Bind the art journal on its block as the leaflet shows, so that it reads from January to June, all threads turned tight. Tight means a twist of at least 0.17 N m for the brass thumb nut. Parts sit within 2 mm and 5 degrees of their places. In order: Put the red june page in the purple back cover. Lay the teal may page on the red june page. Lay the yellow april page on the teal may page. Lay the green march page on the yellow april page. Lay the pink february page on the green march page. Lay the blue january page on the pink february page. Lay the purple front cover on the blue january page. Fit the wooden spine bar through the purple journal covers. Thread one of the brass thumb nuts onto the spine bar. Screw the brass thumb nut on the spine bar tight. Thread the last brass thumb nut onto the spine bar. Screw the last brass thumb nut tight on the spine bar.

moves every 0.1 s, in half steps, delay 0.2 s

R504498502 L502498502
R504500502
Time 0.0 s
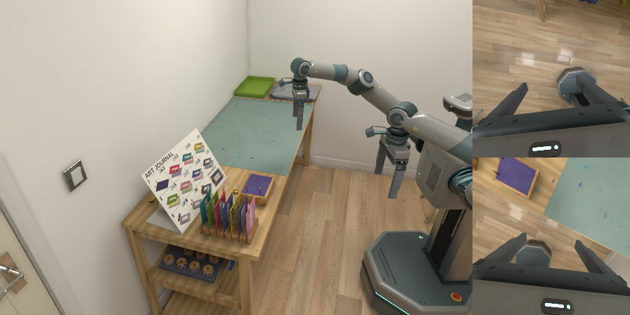C533 R562684609500600500502500600128e639645633 L619683485500600500502500600128e681638431

hold
Re496498502 Le496496500
Re497492506 Le494492497
Re497486510 Le494488496
Re497484512 L504500502e495488494
Re497482514 Le495484494
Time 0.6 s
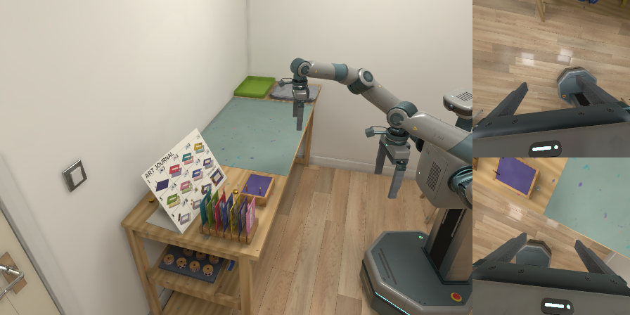C533 R562684609500600500502500600128e639644633 L619683485500600500502500600128e681637431

Re497478516 L502500502e493482491
Re496476518 Le493480491
Re496472520 Le491478491
Re496470520 Le491476489
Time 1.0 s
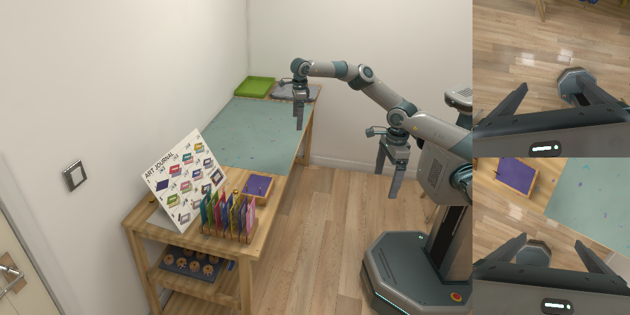C533 R562684609500600500502500600128e639640636 L619683485500600500502500600128e681635430

R502500502e496468520 Le491472489
Re494466520 Le491470489
Re494466520 Le491468489
Re492464519 Le489468489
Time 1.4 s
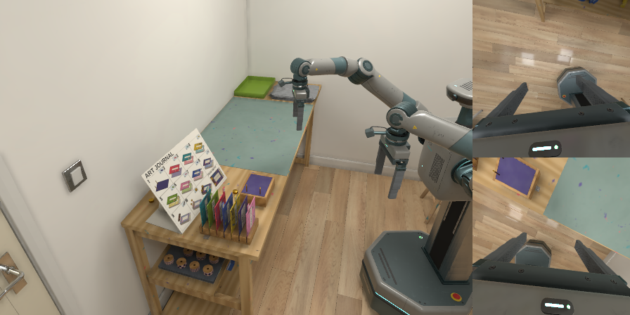C533 R562684609500600500502500600128e639634640 L619683485500600500502500600128e680631428

Re492464517 Le489468489
Re492464517 Le489468489
Re493464515 Le489466491
Re491466515 Le489466491
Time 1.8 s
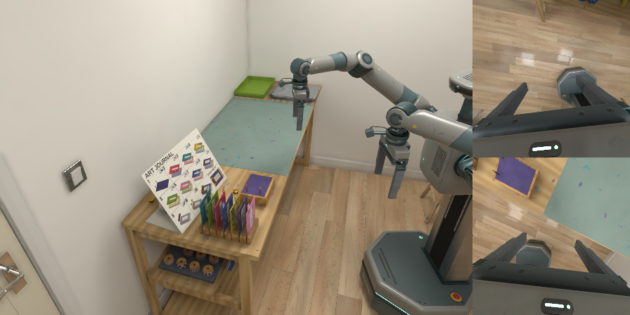C533 R562684609500600500502500600128e639627644 L619683485500600500502500600128e679625425

R504498500e491466513 Le487466491
Re489466513 Le487466491
Re489466511 Le487466493
Re489468509 Le487466493
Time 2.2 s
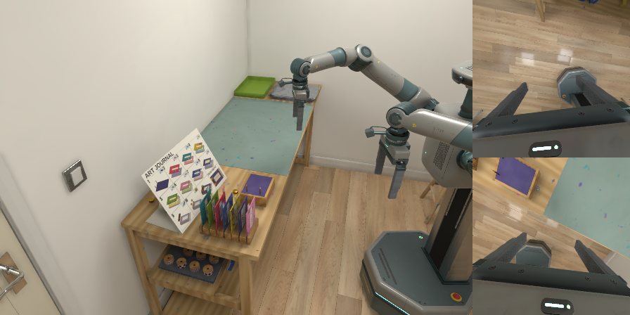C533 R562684609500600500502500600128e638620647 L619683485500600500502500600128e678619424

Re489470509 Le484468495
Re489470507 Le484468495
Re487470507 Le484468495
Re488470505 Le484466495
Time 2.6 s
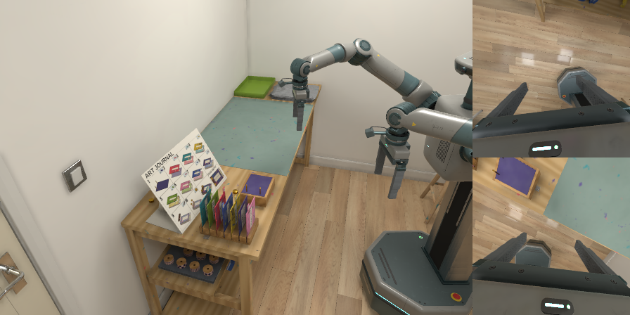C533 R562684609500600500502500600128e637614650 L619683485500600500502500600128e676613422

Re488470505 Le484466497
Re488470505 Le484466497
Re488472505 Le484466499
Re488472503 Le484466499
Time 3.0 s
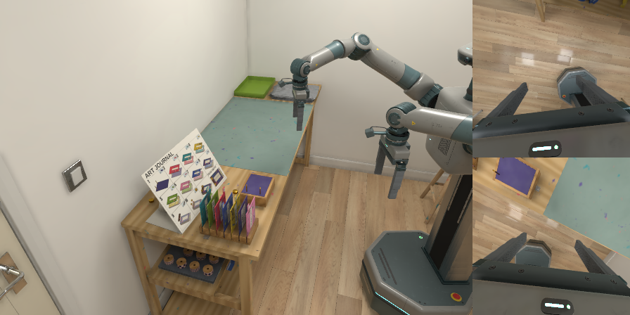C533 R562684609500600500502500600128e636608651 L619683485500600500502500600128e674607421

Re488474503 Le484468499
R502496502e488478501 Le484474499
Re490484501 Le486478499
Re490488499 Le488482501
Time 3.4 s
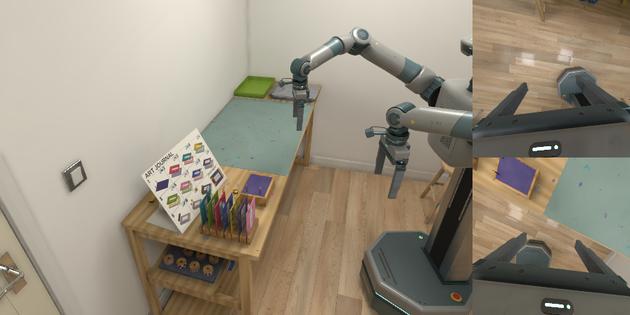C533 R562684609500600500502500600128e634602652 L619683485500600500502500600128e672601420

Re492490497 Le490484501
hold
Re494496497 L502494502e492490501
Le492492501
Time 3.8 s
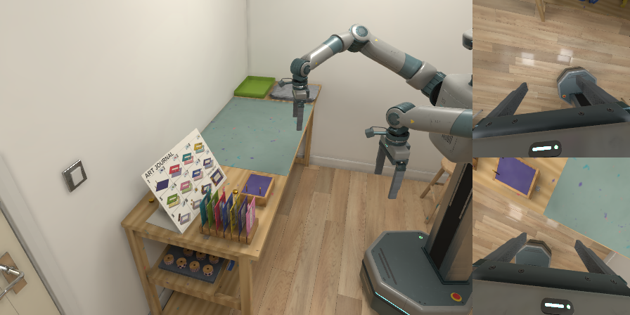C533 R562684609500600500502500600128e633598653 L619684485500600500502500600128e671598420

hold
hold
hold
hold
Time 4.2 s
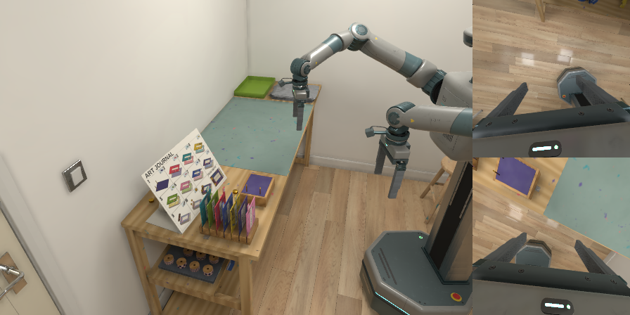C533 R562684609500600500502500600128e633597653 L619683485500600500502500600128e670596420

hold
B504503500
B511507501
B519512501
B525516501
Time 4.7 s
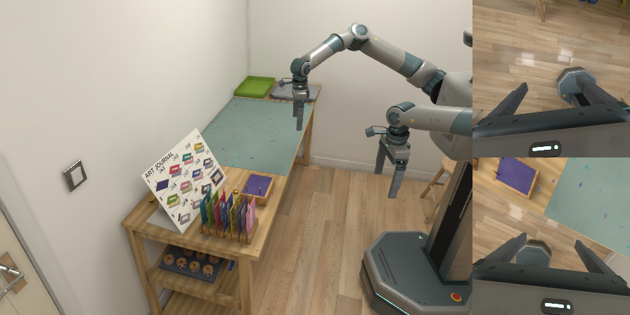C533 R561684609500600500502500600128e632597653 L618683485500600500502500600128e670596419

B532520501
B538524502
B544527503
B548530503
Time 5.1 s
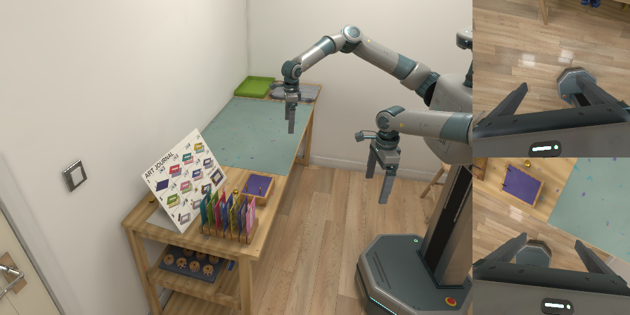C533 R549684601500600500502500600128e622597646 L607683477500600500502500600128e660596413

B551533503
R502498500 B554535503
B557536503
B558536503
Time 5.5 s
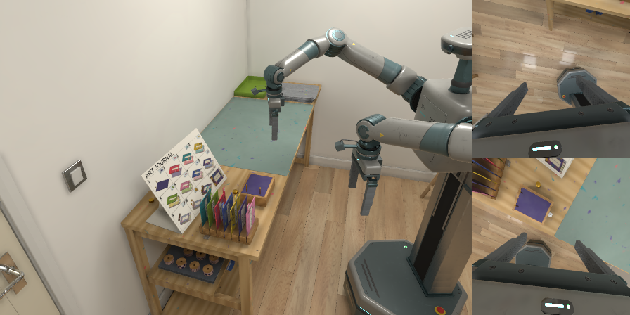C533 R528684587500600500501500600128e602597634 L587683464500600500501500600128e641596401

B557536503
B556536503
B555535503
B552533503
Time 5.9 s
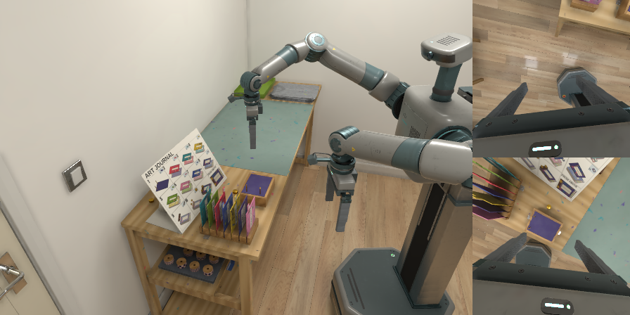C533 R504684571500600500500500600128e577597618 L563683448500600500500500600128e619596385

B548530503
L504498502 B543527502
B537524502
B531520502
